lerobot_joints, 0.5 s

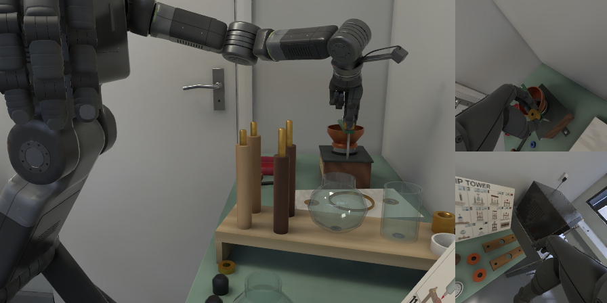R joints 116 102 -97 132 -120 105 -100, 289 -501 348, 0 0 -100, 50 -87 0, 96, tips 15 -12 123, 21 106 124, 4 106 125, -13 107 122, -28 104 102. L joints 72 15 -72 59 34 -111 113, 588 218 188, -3 5 -100, -17 -98 -4, 17, tips 15 -30 124, 24 -61 126, 6 -62 125, -10 -43 56, -22 -42 51. Torso joints 373. Base. Camera 440 -759 377, -15 95 -26, 99 15 -3
{"right_j1.pos": 116.1, "right_j2.pos": 102.4, "right_j3.pos": -96.5, "right_j4.pos": 131.7, "right_j5.pos": -119.6, "right_j6.pos": 104.6, "right_j7.pos": -100.2, "right_grip.pos": 100, "right_thumb_x.pos": 15.0, "right_thumb_y.pos": -12.0, "right_thumb_z.pos": 123.1, "right_index_x.pos": 21.1, "right_index_y.pos": 105.6, "right_index_z.pos": 124.2, "right_middle_x.pos": 4.0, "right_middle_y.pos": 106.3, "right_middle_z.pos": 125.3, "right_ring_x.pos": -12.5, "right_ring_y.pos": 106.7, "right_ring_z.pos": 121.6, "right_little_x.pos": -28.1, "right_little_y.pos": 104.4, "right_little_z.pos": 102.2, "left_j1.pos": 71.9, "left_j2.pos": 15.4, "left_j3.pos": -72.2, "left_j4.pos": 58.8, "left_j5.pos": 33.6, "left_j6.pos": -111.4, "left_j7.pos": 112.7, "left_grip.pos": 17, "left_thumb_x.pos": 15.3, "left_thumb_y.pos": -30.2, "left_thumb_z.pos": 124.2, "left_index_x.pos": 24.1, "left_index_y.pos": -61.1, "left_index_z.pos": 125.6, "left_middle_x.pos": 6.2, "left_middle_y.pos": -62.3, "left_middle_z.pos": 125.1, "left_ring_x.pos": -9.8, "left_ring_y.pos": -43.0, "left_ring_z.pos": 55.9, "left_little_x.pos": -22.0, "left_little_y.pos": -42.1, "left_little_z.pos": 50.9, "t1.pos": 372.9, "forward.pos": 0.0, "left.pos": 0.0, "turn_left.pos": 0.0}

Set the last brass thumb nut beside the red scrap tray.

{"right_j1.pos": 116.1, "right_j2.pos": 102.4, "right_j3.pos": -96.5, "right_j4.pos": 131.7, "right_j5.pos": -119.6, "right_j6.pos": 104.7, "right_j7.pos": -100.2, "right_grip.pos": 100, "right_thumb_x.pos": 14.9, "right_thumb_y.pos": -12.0, "right_thumb_z.pos": 123.1, "right_index_x.pos": 21.1, "right_index_y.pos": 105.6, "right_index_z.pos": 124.2, "right_middle_x.pos": 3.9, "right_middle_y.pos": 106.3, "right_middle_z.pos": 125.3, "right_ring_x.pos": -12.6, "right_ring_y.pos": 106.7, "right_ring_z.pos": 121.6, "right_little_x.pos": -28.2, "right_little_y.pos": 104.3, "right_little_z.pos": 102.2, "left_j1.pos": 72.6, "left_j2.pos": 13.1, "left_j3.pos": -71.1, "left_j4.pos": 54.2, "left_j5.pos": 33.5, "left_j6.pos": -113.3, "left_j7.pos": 115.1, "left_grip.pos": 2, "left_thumb_x.pos": 16.3, "left_thumb_y.pos": -43.8, "left_thumb_z.pos": 120.1, "left_index_x.pos": 22.4, "left_index_y.pos": -55.2, "left_index_z.pos": 123.3, "left_middle_x.pos": 6.3, "left_middle_y.pos": -56.5, "left_middle_z.pos": 122.0, "left_ring_x.pos": -9.9, "left_ring_y.pos": -43.1, "left_ring_z.pos": 55.8, "left_little_x.pos": -21.5, "left_little_y.pos": -41.8, "left_little_z.pos": 50.3, "t1.pos": 372.9, "forward.pos": 0.0, "left.pos": 0.0, "turn_left.pos": 0.0}
